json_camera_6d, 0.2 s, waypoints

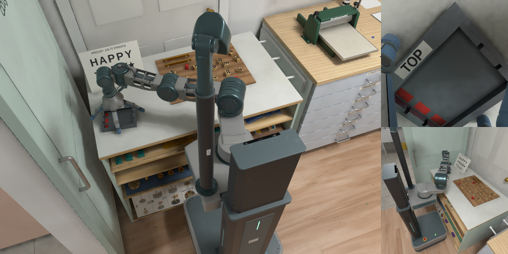R -358 -53 1580, 4 62 79, 17 77 -61, 160, tips 0 -94 157, 124 0 138, 0 93 158, -124 0 138. Base. Camera 1206, -5 -62 -78
{"arm": {"position": [-0.358, -0.053, 1.580], "rotation": [0.985, -0.160, 0.071, 0.170, 0.771, -0.614], "gripper": 0.160, "thumb": [0.000, -0.094, 0.157], "index": [0.124, 0.000, 0.138], "middle": [0.000, 0.093, 0.158], "ring": [-0.124, 0.000, 0.138]}, "base": [0.000, 0.000, 0.000]}

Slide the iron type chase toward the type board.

{"arm": {"position": [-0.358, -0.053, 1.580], "rotation": [0.985, -0.160, 0.071, 0.170, 0.771, -0.614], "gripper": 0.145, "thumb": [0.000, -0.082, 0.157], "index": [0.124, 0.000, 0.138], "middle": [0.000, 0.081, 0.158], "ring": [-0.124, 0.000, 0.138]}, "base": [0.000, 0.000, 0.000]}
